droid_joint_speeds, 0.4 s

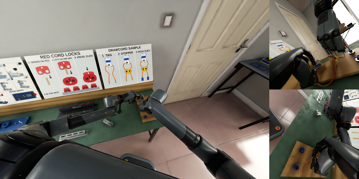R joints 25 22 -52 113 32 -82 -37, 461 16 866, 32 -27 -91, -7 95 -31, 0, tips 17 38 108, 24 51 109, 6 44 64, -13 42 57. L joints 7 53 -47 104 3 4 42, 531 109 862, 38 -45 -81, -60 54 -58, 4, tips 17 -31 108, 25 -61 109, 6 -44 74, -13 -40 67. Torso joints 703. Base. Head 15 49. Camera 126 20 1456, 64 17 -75, 26 -97 0

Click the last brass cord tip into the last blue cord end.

[0.04, -0.03, 0.46, -0.25, 0.91, 0.07, -0.42, 1.00, 0.000, 0.000, 0.000, 0.000, 0.000, 0.000, 0.000, 0.000, 0.000, 0.000, 0.000, 0.000, 0.00, 0.00, 0.00, 0.00, 0.00, 0.00, 0.00, 0.95, 0.000, 0.000, 0.000, 0.000, 0.000, 0.000, 0.000, 0.000, 0.000, 0.000, 0.000, 0.000, 0.000, 0.000, 0.000, 0.000, 0.00, 0.00]
